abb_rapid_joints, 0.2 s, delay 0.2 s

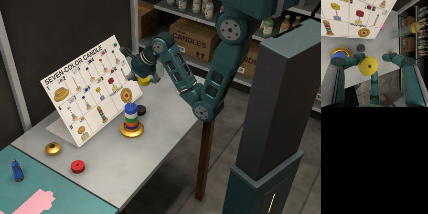R joints -18 5 137 9 -104 113, 448 64 239, 47 -34 -81, -25 -93 25, 51, tips 0 -35 153, 26 15 151, -31 18 152. Torso joints 812. Base. Camera -552 796 1114, 59 -48 -64, -62 -78 1
MoveAbsJ [-18.0,4.7,137.2,9.4,-103.9,112.7], vmax, fine, tool0;
g_MoveTo 50.9;
Set_thumb [0.0,-34.6,152.7];
Set_index [26.4,15.3,151.3];
Set_middle [-31.3,18.1,152.3];
Set_torso [812.2];
Set_base [0.0,0.0,0.0];

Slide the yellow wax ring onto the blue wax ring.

MoveAbsJ [-21.1,5.0,138.0,8.1,-104.6,113.8], vmax, fine, tool0;
g_MoveTo 34.9;
Set_thumb [0.0,-26.4,151.0];
Set_index [21.9,12.6,150.2];
Set_middle [-21.0,13.2,150.0];
Set_base [0.2,0.0,0.0];
